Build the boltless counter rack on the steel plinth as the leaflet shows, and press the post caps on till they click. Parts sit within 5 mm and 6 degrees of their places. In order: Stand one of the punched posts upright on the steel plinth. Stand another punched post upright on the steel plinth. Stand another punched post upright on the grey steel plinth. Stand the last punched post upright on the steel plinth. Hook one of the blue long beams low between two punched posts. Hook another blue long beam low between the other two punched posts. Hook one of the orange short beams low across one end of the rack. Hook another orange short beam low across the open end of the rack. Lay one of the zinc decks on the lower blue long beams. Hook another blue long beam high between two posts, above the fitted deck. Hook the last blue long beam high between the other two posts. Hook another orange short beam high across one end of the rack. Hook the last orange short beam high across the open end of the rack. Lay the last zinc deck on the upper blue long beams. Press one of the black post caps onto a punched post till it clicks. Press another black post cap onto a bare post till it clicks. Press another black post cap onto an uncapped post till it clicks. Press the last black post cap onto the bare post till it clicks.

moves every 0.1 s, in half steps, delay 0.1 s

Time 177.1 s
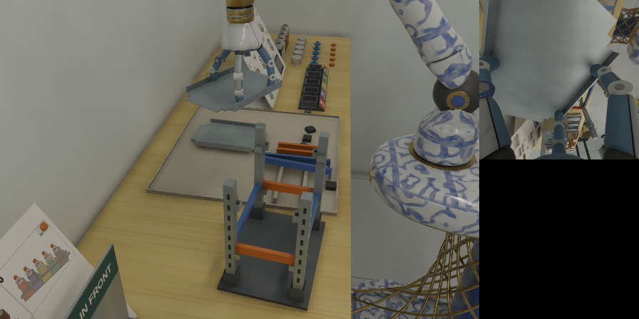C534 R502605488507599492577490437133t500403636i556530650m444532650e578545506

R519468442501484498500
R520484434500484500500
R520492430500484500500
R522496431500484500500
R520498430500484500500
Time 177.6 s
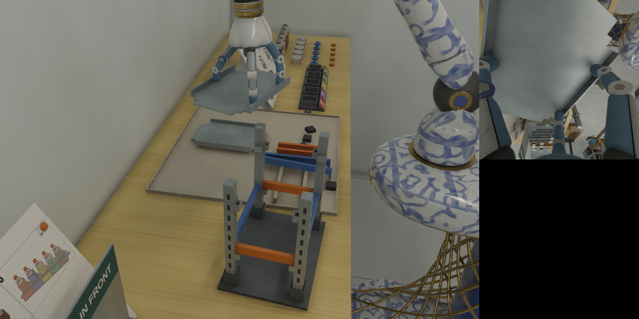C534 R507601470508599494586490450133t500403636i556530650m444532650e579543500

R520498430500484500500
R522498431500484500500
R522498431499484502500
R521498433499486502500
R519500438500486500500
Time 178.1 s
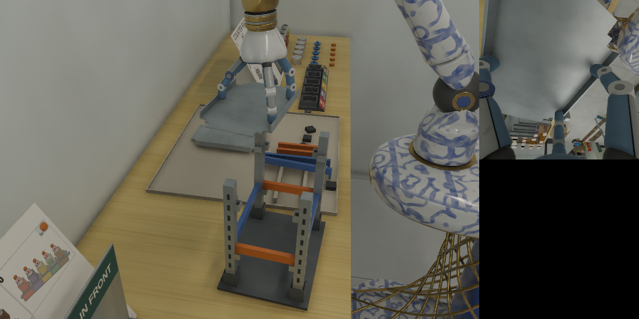C534 R513601451509600495592490463133t500403636i556530650m444532650e579543493

R516506448500488500500
R511514459500492500500
R506522469500494500500
R501530480
R500532487499498502500
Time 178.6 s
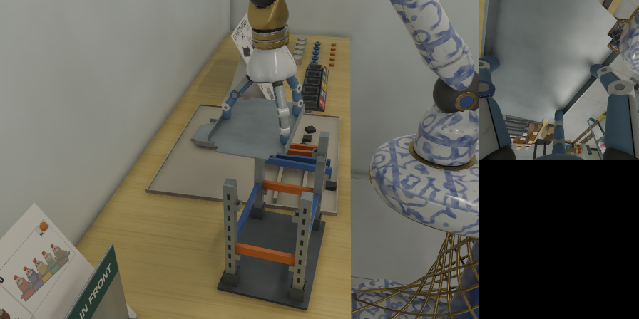C534 R515607441510599497595490470133t500403636i556530650m444532650e576545489

R498530490499498502500
R499522493
R500514496
R501506498
R500500500
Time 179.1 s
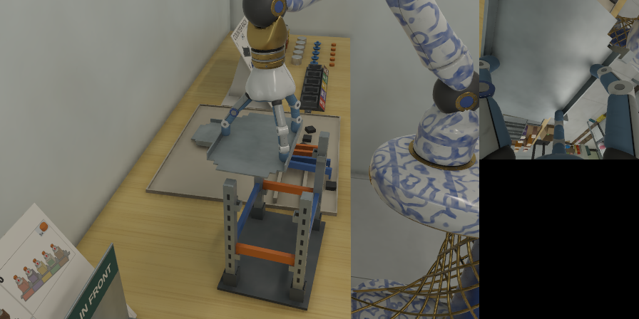C534 R515612439509599496595490471133t500403636i556530650m444532650e575546489

hold
hold
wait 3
R517500493
R532502484
R535500482
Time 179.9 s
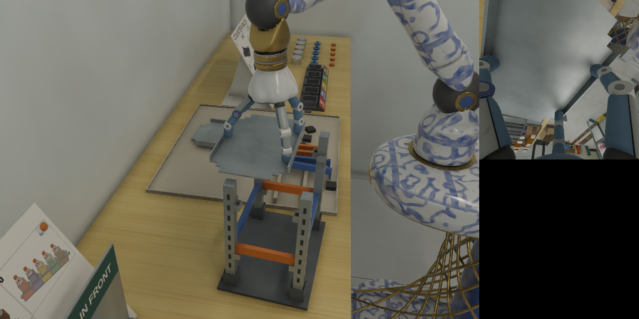C534 R518613437509599496595490471133t500403636i556530650m444532650e577544489

R535502482
R535502482
R535500483
R520498490
hold
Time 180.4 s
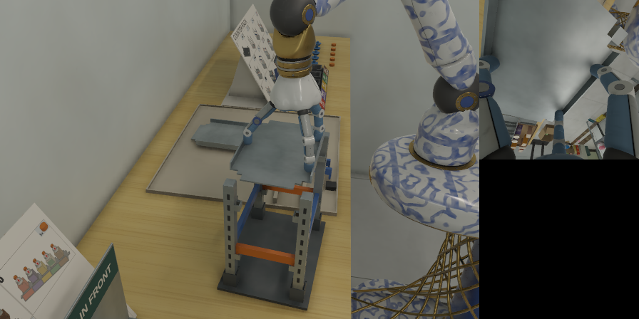C534 R526614432509600496595490471133t500403636i556530650m444532650e582541488

R500498500
hold
hold
R500502500
R500508500
R500508500
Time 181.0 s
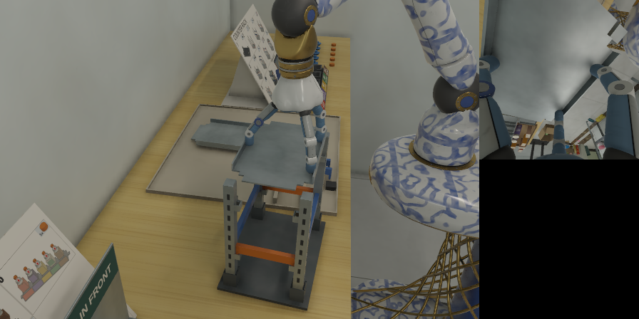C534 R526615432509599496595490471133t500403636i556530650m444532650e581541488

R500508500
R500508500
R500508500
R502508501
R501508503
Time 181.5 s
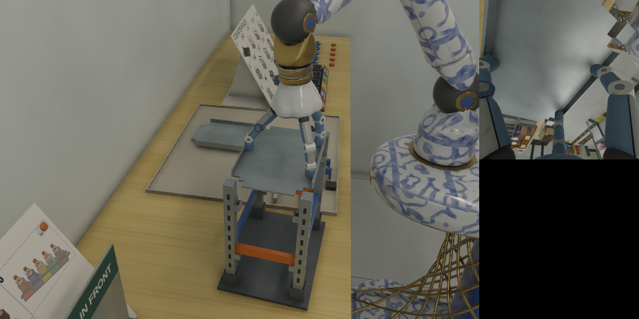C534 R526618432509599496595490471133t500403636i556530650m444532650e581542488

R499508502
R500508500
R500508500
R500508500
R500508500
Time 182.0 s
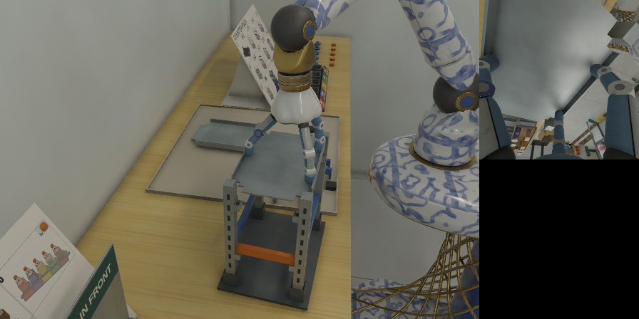C534 R526621432509599496595490471133t500403636i556530650m444532650e580542488

R500508500
R500508500
R499508502
R499508502
R502508501
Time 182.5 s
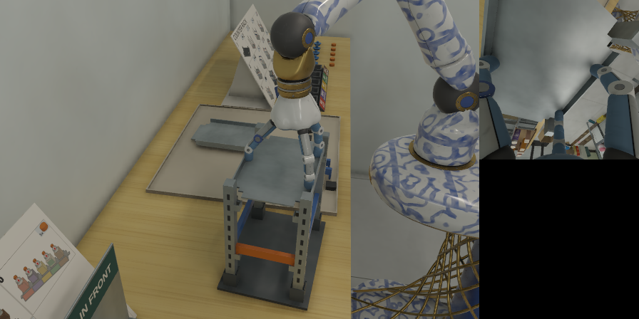C534 R526624432509599496595490471133t500403636i556530650m444532650e579543488

R502508501
R500508500
R500508500
R500508500
R500508500
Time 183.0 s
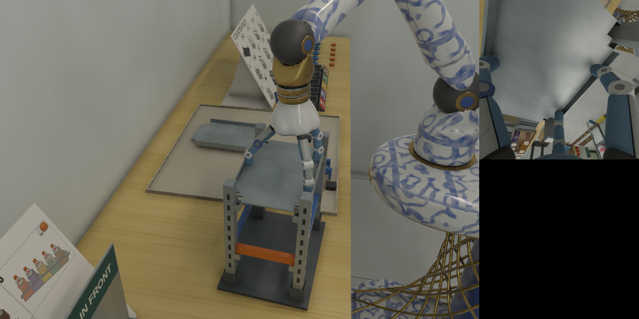C534 R526627432509599496595490471133t500403636i556530650m444532650e578543488

R500508500
R500508500
R502506501
R502502501
hold
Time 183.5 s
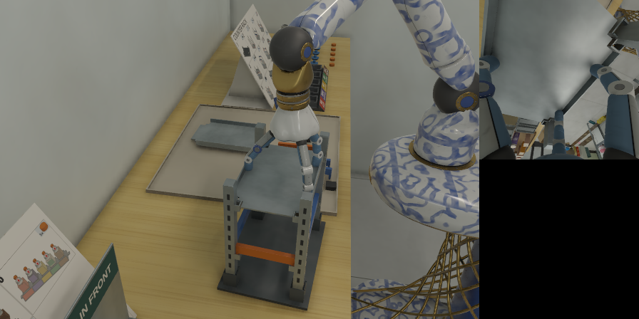C534 R526629432510599496595490471133t500403636i556530650m444532650e578544488

R500498500
hold
R500500500
R500516500
R500534500
R500550500
R500560500
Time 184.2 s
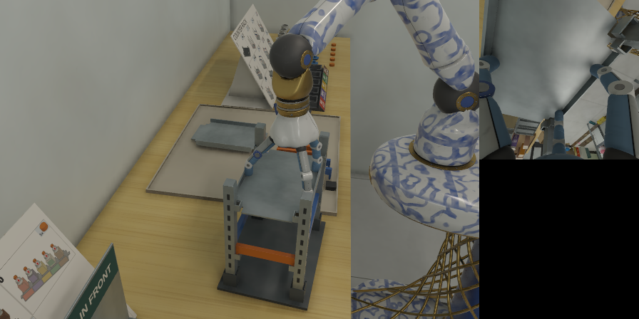C534 R526635432510599496595490471133t500403636i556530650m444532650e575546488

R500564500499502502500
R499560502
R502544501
R502528501
R500520500
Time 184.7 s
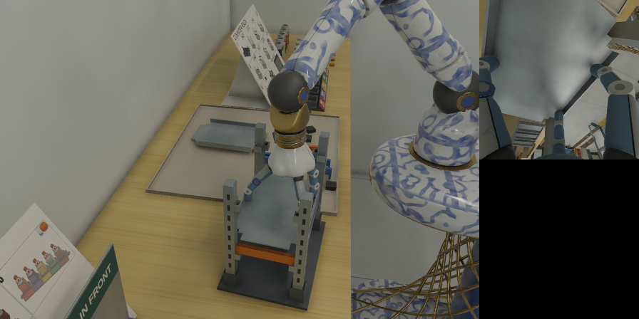C534 R526650432509599496595490471142t500397632i558535649m443536649e570550487

R500520500i509501499m488500498
Ri510496499m486496498
R504510502500500500500i508492501m489498499
Ri507491501m494503499
R499504502i504494501m498507499
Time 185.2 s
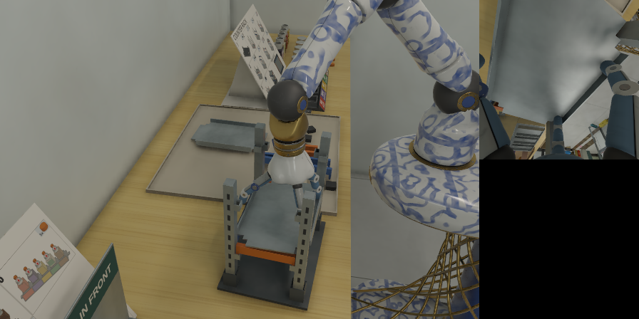C534 R526653432510599497595489471142t500391628i570537647m428537647e569551486

Ri502499501m500509499
Ri499505500m502509499
R500498500500500500500i496509500m503507500
Ri494512498m504502500
Ri498515495m502498500
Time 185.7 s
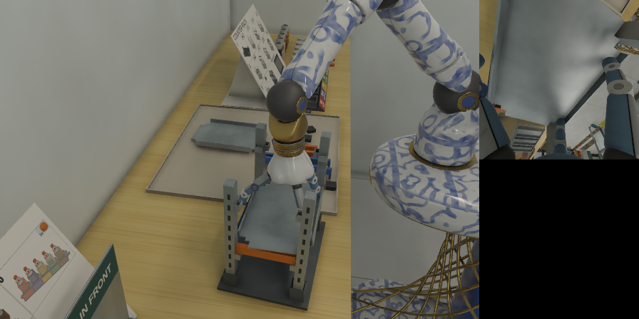C534 R526653432511599498595489470142t500391628i571541648m429547646e569551486

Ri502512494m496495499
Ri503507495m497493500
Ri504501497m498496500
R500496500i505496499m501498501
R497490501i506492501m502500501
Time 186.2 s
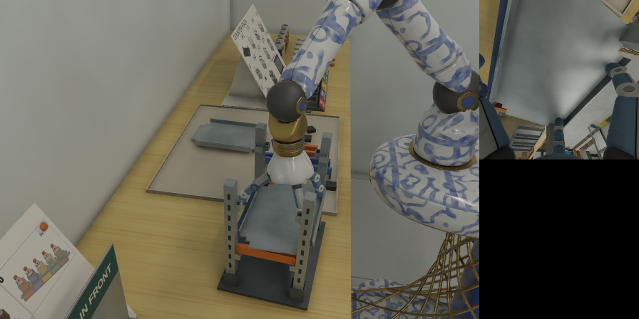C534 R526653432510599497595489471142t500391628i570545645m428541646e569551486

R496484503i500487504
R499480502i498496503
R500486500i497501502
Ri498505500
Rm499500500
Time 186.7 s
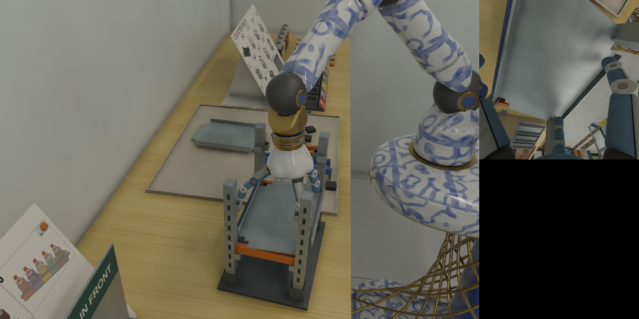C534 R525649432510599497595489470142t500391628i572539647m430541647e570550486

hold
Rt500499501i499500499m502499499
Rt500510509i491496502m509495502
Rt500510509i491495502m509495502
Ri490494502m511494502
Ri491495501m510495501
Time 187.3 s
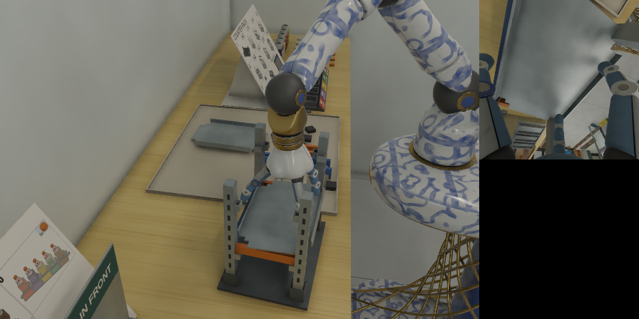C534 R525650432510599497595489470142t500400636i562536649m438536649e570550486

Rt500501501i492495500m509495500
Ri492496500m508495500
Ri493496499m507496499
Ri493496499m507496499
Ri493496498m507496498
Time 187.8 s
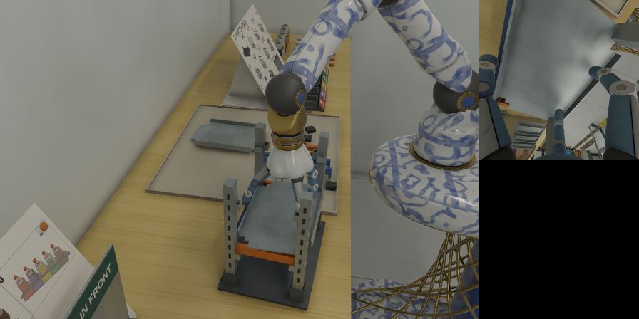C534 R525650432510599497595489470127t500401637i550529648m451529648e570550486

Ri494496498m506497498
hold
hold
R510498498499498497500i499500500
R519498498498498495500t500499500
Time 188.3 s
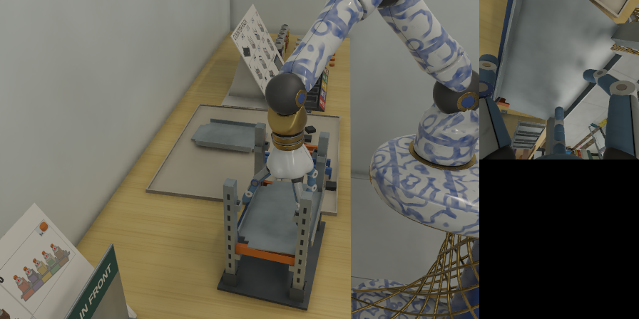C534 R526649432511599497595488471117t500401637i544525646m457525646e570550486

R521500499498498495500
R516504499497500496500
R510508498499500497500t500499499
R504512500
R500514500
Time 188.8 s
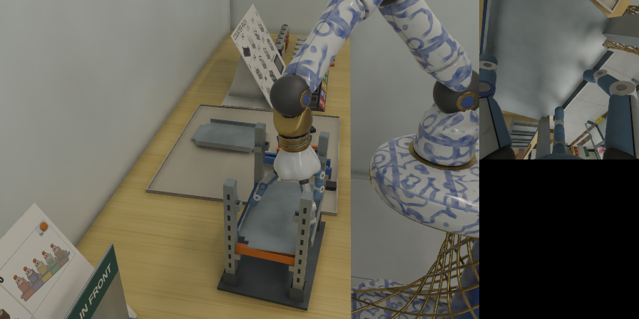C534 R530651432514599496595485472118t500400636i544525647m457525646e570550487

R497510501
R495506502t500501501
R492504503t500506505
R492502503t500510507i500499500
Rt500506504i500497500
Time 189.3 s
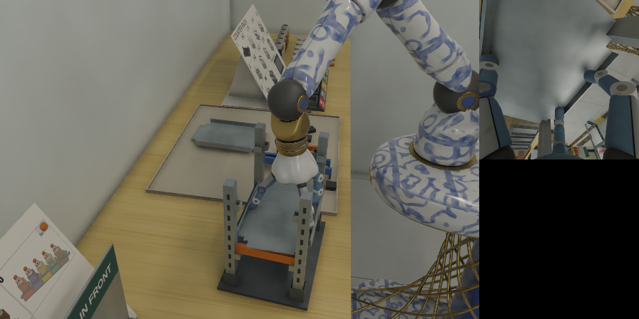C534 R529652432515599496595485472116t500404640i544527646m457526646e569551487

Rt500496497i500496500
Rt500490493i500496501
Rt500487491i499497501
Rt500490493i499499501
Ri499503501
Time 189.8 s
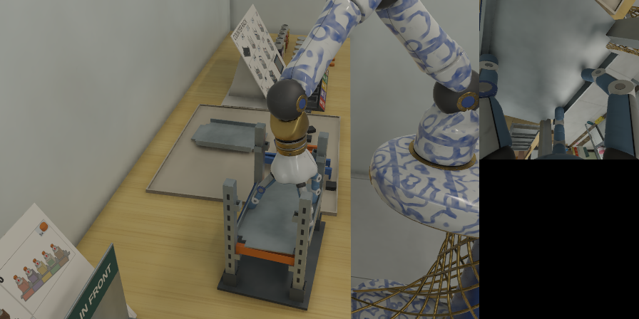C534 R529652432515599496595485472117t500399637i543521647m456525646e568551487

Rt500494495i500508501m500501501
Rt500495496i501512500m499502501
Ri502514499m499503501
Rt500489491i510511500m490507501
Rt500485487i517510498m483510498
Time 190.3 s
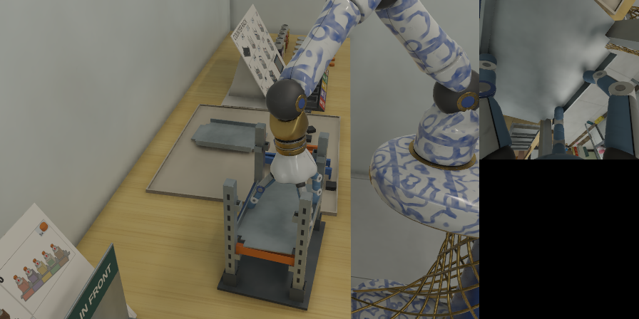C534 R528652432514599496595485472119t500400637i543527647m456525647e569551487

Rt500486487i521510497m480511497
Rt500487488i522509497m480513496
Rt500486488i520512495m483516495
Rt500484488i516515495m485520494
Rt500484488i510518496m488524493
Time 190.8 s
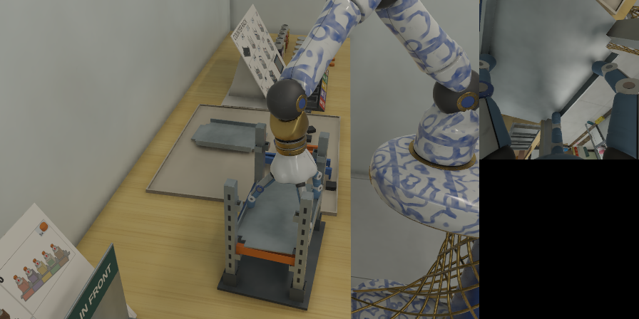C534 R528652432514599496595485472141t500400636i563528645m439528646e569551487

hold
hold
hold
Ri494509503m500508501
Ri488511504m504510502
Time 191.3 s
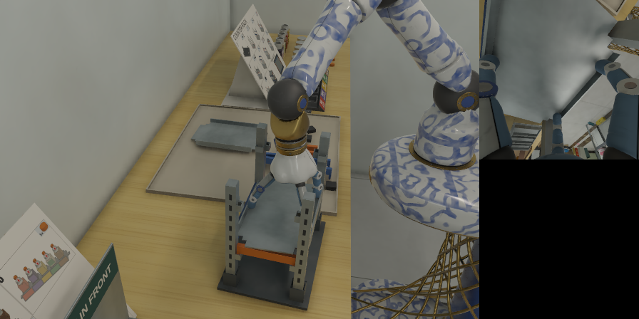C534 R528652432513599496595486472142t500402638i564530646m439530646e569551487

Ri485510504m507512502
Ri489513502m506515501
Ri494515500m501518499
Ri498518497m496521496
hold
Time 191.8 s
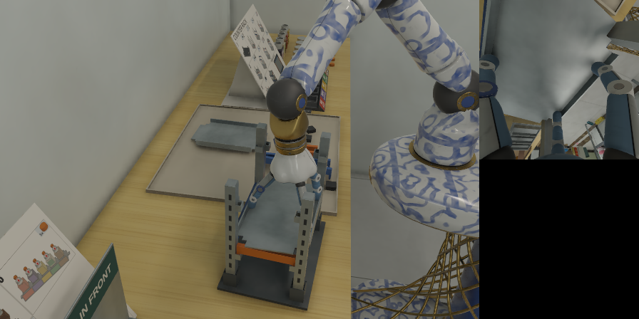C534 R528652432514599496595485472138t500402638i559530650m440530649e569551487

R503504499499500502500
R504502497500500504500
R505500498501500507500
R505498498501500507500
R501498498501500507500
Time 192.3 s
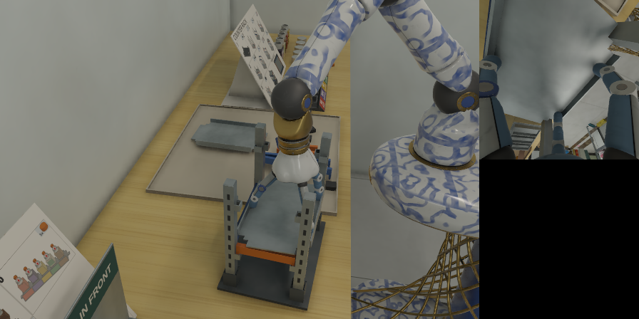C534 R529652432510599497595490472138t500404639i559533649m440532649e571549486

R496498500
R492498503500500504500
R489498504
hold
hold
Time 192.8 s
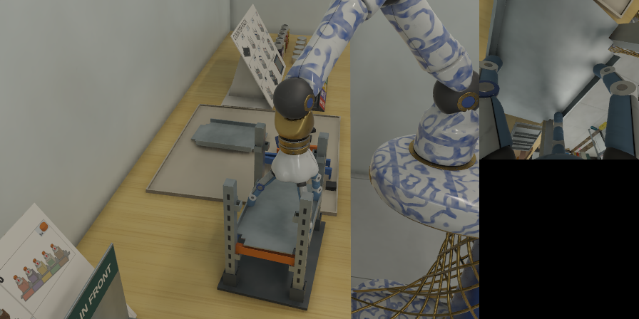C534 R527652432508600498596492472138t500405640i558534649m440533649e571549486

hold
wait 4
R500496500501500503500
R500494500502498505500
R497494501502498505500
R494496504
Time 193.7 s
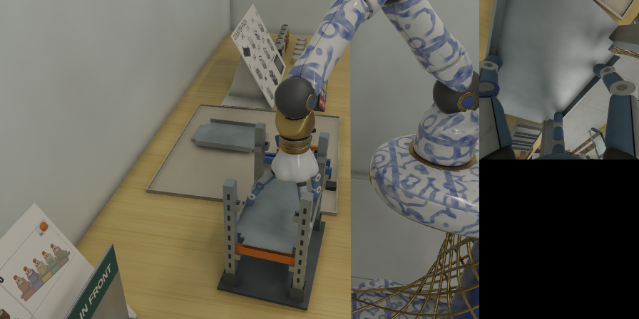C534 R527651432505600499596495473138t500405640i558534649m440533649e572549486

hold
R497498501
hold
R500498500
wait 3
R500502500
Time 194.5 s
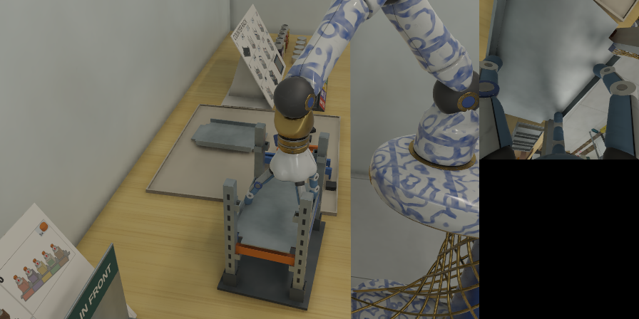C534 R526651433505600499596495473138t500405640i558534649m440533649e571549486

R500508500
R500510500
R502508501
hold
hold
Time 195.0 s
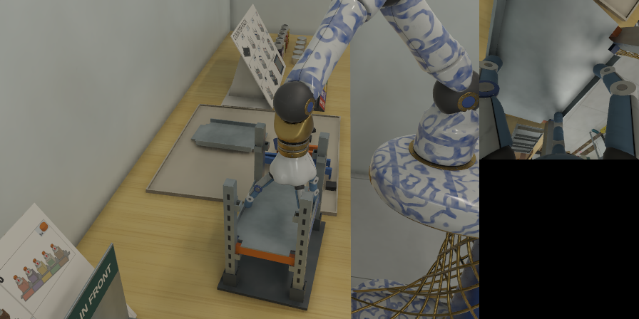C534 R526654433505600499596495473138t500405640i558534649m440533649e571550485

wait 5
Rt500517507i502501498m501502498
R500496500t500524507i497498497m505499498
R500494500t500525507i496497498m507498498
R500494500t500517503i493495499m508495500
R500492500t500510501i491494500m510494500
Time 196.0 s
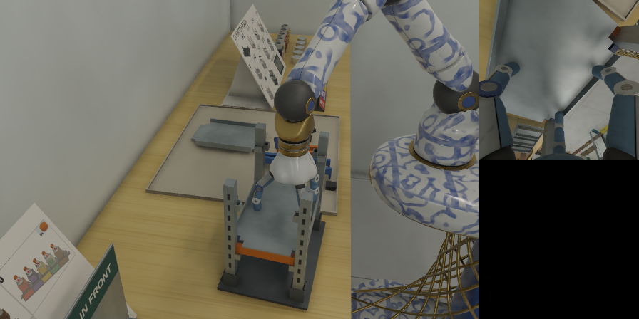C534 R526653432505600499596495473115t500429647i555532647m446531647e571549485

R500486500t500508500i490494500m510494500
R500474500t500508500i490494500m509494500
R500462500t500509500i490494500m510494500
R502444501t500509500i490494500m510494500
R502428501t500510500i490494500m510494500
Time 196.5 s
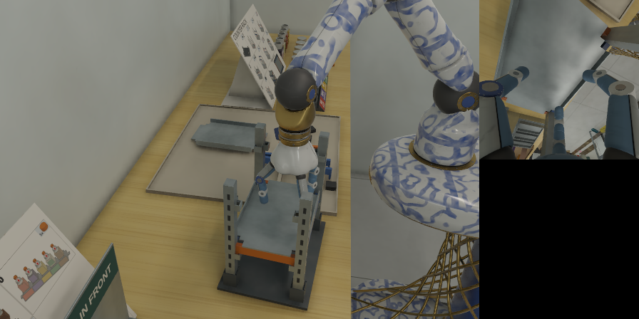C534 R526644432504600499596495473084t500443647i540523647m460523647e575546486

R502412501t500510500i490494500m511494500
R500402500t500509500i489494500m511494500
R500402500t500510500i489494500m511494500
R500408500t500512500i489494500m511494500
R500424500t500512500i489494500m510494500
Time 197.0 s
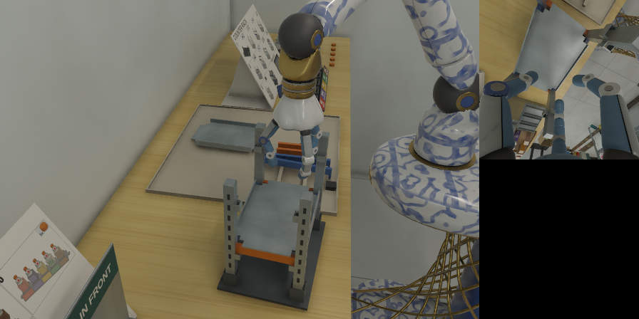C534 R526618433504600498596496473051t500458647i525515647m475514647e583540487

R500444500t500513500i495497500m505497500
R501470498t500513499i495497499m504497499
Rt500513499
R500498500t500506498i491495496m509495496
Rt500516493i477486487m523487487
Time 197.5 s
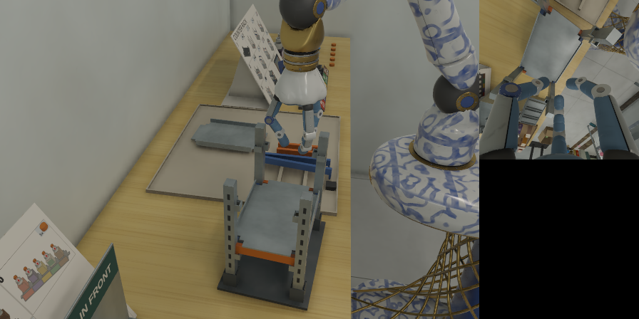C534 R526611433505600499596495473026t500477646i517510646m483509646e584540487

R499500502t500503501i500500501m500501501
R504504524502514501500t500505499i496498499m504498499
R507508554504532502500t500496504i511507506m489507506
R511508583505548503500
R512508599505558503500
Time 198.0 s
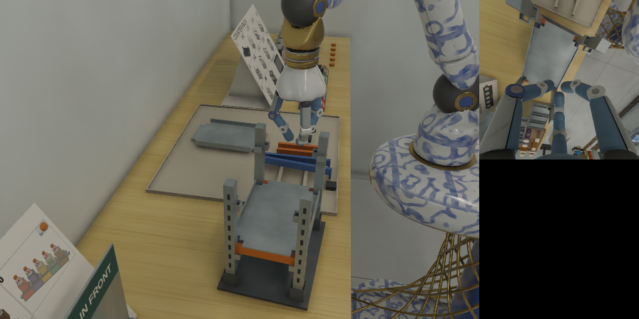C534 R528612443503600500588497452018t500481646i514508646m486508646e591536490

R513508606505562503500
R515504607505562503500i501501500
R515500607505560503500
R515500607505558503500
R513500606504550502500
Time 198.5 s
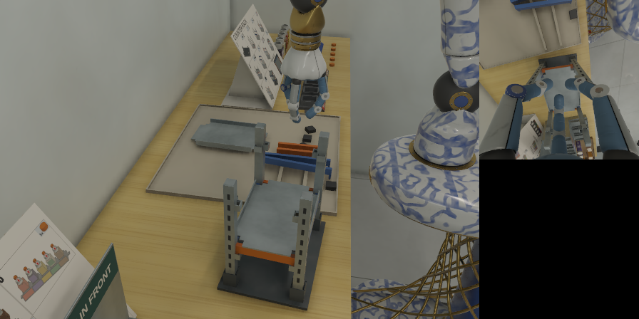C534 R532613473501600503547502412024t500480647i517510647m483510647e607530493

R513500608504544500500
R513508606504542500500
R515520603506542501500
R511544587506540501500
R507572568504536502500
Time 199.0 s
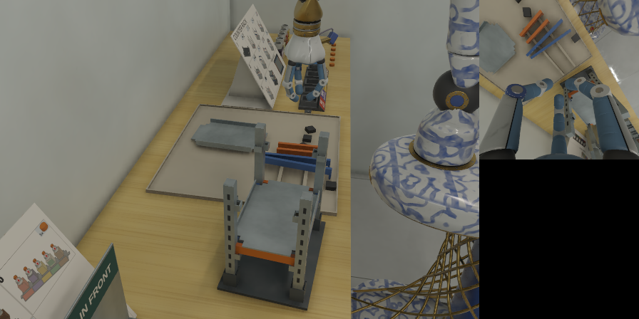C534 R536618500501600505508505400024t500480647i517510646m483510647e612529495

R503592544504530502500
R503602526504526502500
R501606516504522502500
R500608513504522502500
R500608513504522502500
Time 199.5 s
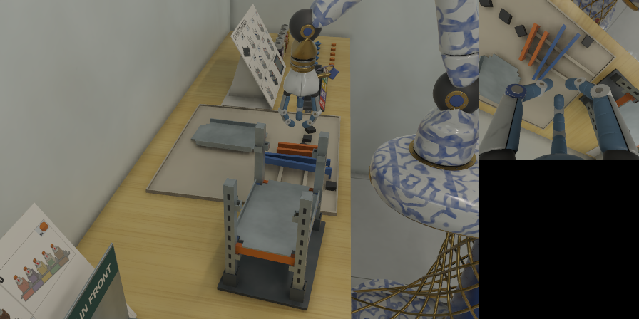C534 R537646509502600507483508402024t500480647i517510647m483510647e599533502

R503606512502522501500
R502592510501518503500
R500572509501514503500
R501542503501508503500
hold
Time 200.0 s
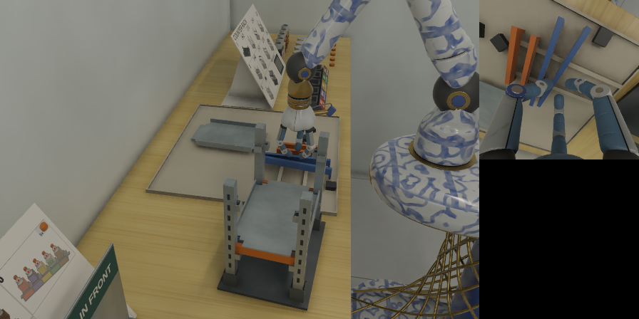C534 R537668512503600508468508406024t500480647i517510647m483510647e585540506

hold
hold
hold
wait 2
R499516502
R500530504
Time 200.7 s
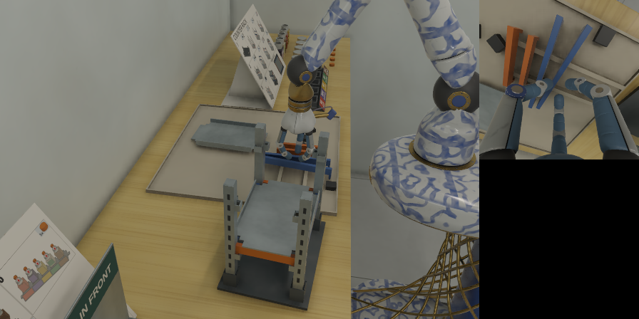C534 R537668512502600508468508406024t500480647i517510647m483510647e584541506

R501532503
R502526501
R502526501
R501524503
R499514502
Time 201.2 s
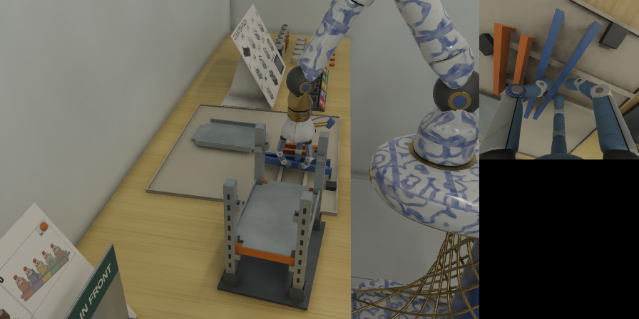C534 R537677512502600508468508406024t500480647i517510647m483510647e578545507

hold
hold
Rt500501500i499500500m501499500
Rt500505500i496498500m505498500
hold
Rt500505500i496497500m505497500
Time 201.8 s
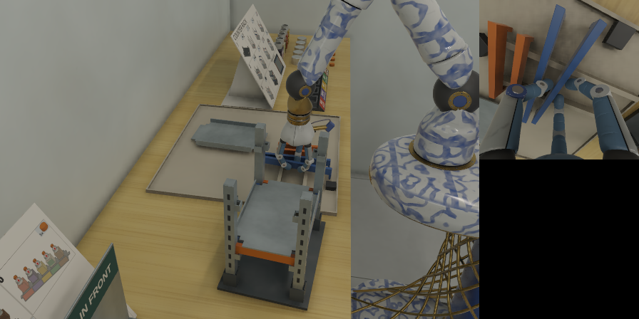C534 R537678512502600508468508406019t500483647i516509647m485509647e578545507

R500500500501500498500t500501500i496497500m505497500
Ri496497500m505497500
R500500500500500500500i500500499m506496499
Ri501500499m506496499
Rm506495499
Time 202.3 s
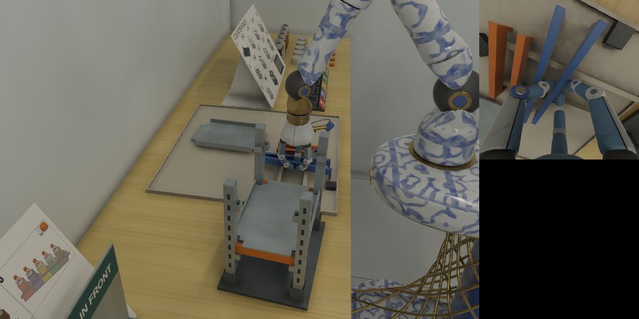C534 R537678512503600508468509406012t500483647i512507647m491507648e578545507

Rt500508497i493495497m507494496
Rt500516492i483490490m516489488
Rt500523487i475485483m523485480
Rt500523487i477486483m523484479
Rm522484481
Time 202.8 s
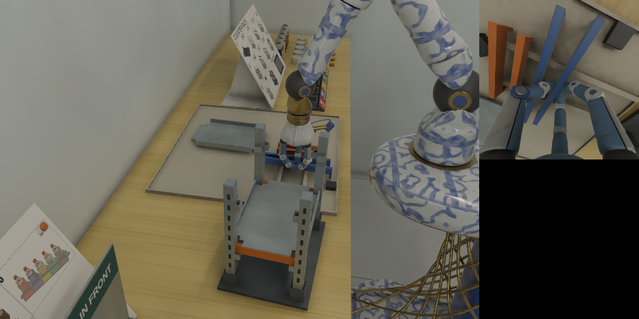C534 R537678512503600508468509406004t500485647i507505644m496505646e578545507

hold
hold
R500486500
R500470500
R502452501
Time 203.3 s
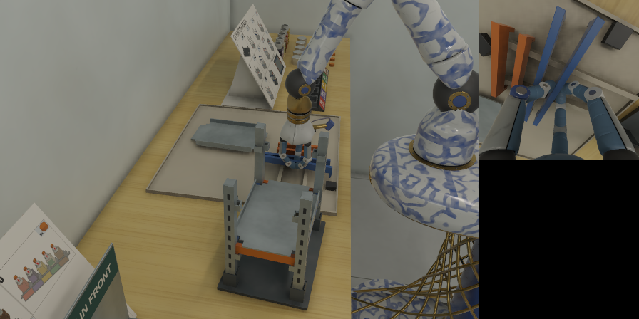C534 R537675512503600508468509406004t500485647i507505644m496505646e580544507

R500436500500502500500
R498418495500506500500
R497406492500510500500
R496398489498514499500
R493392488498520499500
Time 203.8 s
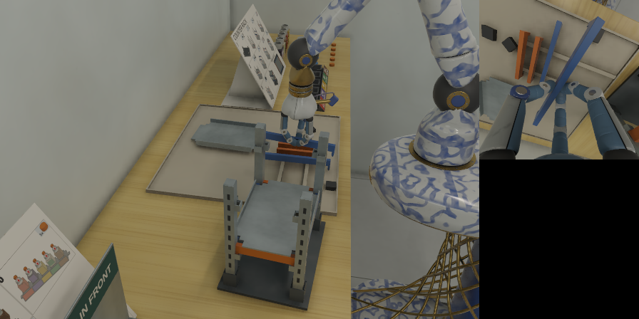C534 R537652511502600508461509408004t500485647i507505644m496505646e596535502

R492388485498524499500
R493388483499524497500
R493388483499522497500
R489390481500524500500
R482398467500530500500
